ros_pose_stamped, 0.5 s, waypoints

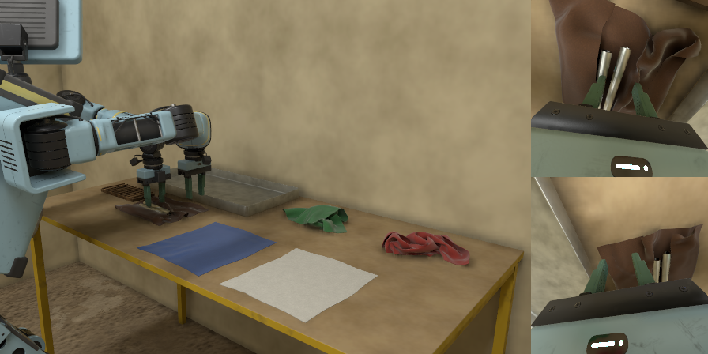R 619 -109 871, 0 0 -100, -100 0 0, 43. L 553 30 829, 0 -1 -100, 100 1 0, 48. Base. Camera -471 -1357 1366, 73 63 -26, 65 -76 1
right_pose: {position: {x: 0.6188, y: -0.1086, z: 0.8705}, orientation: {x: 0.708, y: -0.707, z: 0.001, w: 0.000}}
right_gripper: {position: 0.0435}
left_pose: {position: {x: 0.5530, y: 0.0299, z: 0.8294}, orientation: {x: 0.705, y: 0.709, z: -0.003, w: 0.003}}
left_gripper: {position: 0.0478}
base: {forward: 0.0000, left: 0.0000, turn_left: 0.000}

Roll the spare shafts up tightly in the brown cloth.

right_pose: {position: {x: 0.6189, y: -0.1085, z: 0.8705}, orientation: {x: 0.708, y: -0.707, z: 0.001, w: 0.000}}
left_pose: {position: {x: 0.5568, y: 0.0299, z: 0.8344}, orientation: {x: 0.705, y: 0.709, z: -0.003, w: 0.003}}
